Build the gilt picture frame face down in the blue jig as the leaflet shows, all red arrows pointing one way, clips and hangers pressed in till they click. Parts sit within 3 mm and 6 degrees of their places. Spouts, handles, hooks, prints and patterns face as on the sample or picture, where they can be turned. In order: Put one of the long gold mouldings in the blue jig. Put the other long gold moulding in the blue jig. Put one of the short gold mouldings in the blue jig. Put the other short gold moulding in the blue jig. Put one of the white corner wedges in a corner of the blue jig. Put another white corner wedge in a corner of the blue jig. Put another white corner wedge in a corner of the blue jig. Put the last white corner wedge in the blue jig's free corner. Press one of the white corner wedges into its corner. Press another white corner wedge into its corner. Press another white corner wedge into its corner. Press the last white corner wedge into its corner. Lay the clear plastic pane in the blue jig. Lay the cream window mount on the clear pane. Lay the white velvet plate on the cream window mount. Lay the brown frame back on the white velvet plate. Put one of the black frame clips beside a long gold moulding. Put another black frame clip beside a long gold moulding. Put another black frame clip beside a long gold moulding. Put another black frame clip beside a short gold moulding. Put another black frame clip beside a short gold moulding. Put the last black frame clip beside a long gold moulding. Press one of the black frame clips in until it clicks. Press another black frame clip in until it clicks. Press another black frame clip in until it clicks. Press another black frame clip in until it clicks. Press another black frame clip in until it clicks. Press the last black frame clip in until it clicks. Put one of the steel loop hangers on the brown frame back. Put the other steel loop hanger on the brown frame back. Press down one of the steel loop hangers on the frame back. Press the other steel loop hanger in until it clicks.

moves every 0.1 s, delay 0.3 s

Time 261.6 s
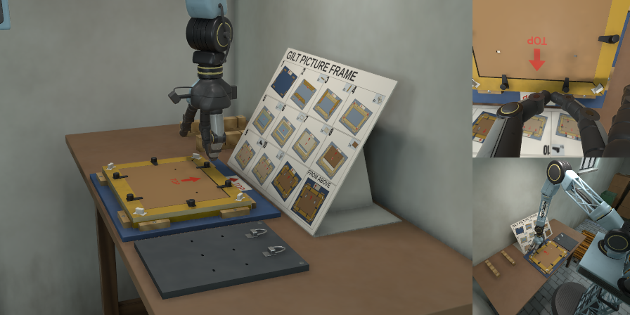C518 R480614610500600500463500593000t500488676i530626655m500508676r470626656e460432591

R509506476e508506481
R505507490e505506494
R502503497e502503500
Re500501502
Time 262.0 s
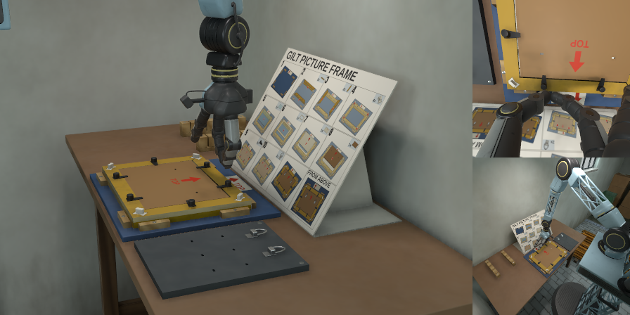C518 R488612590500600500463500593000t500487676i530626655m500508676r470626656e465431574

hold
hold
R500507500
R499513500
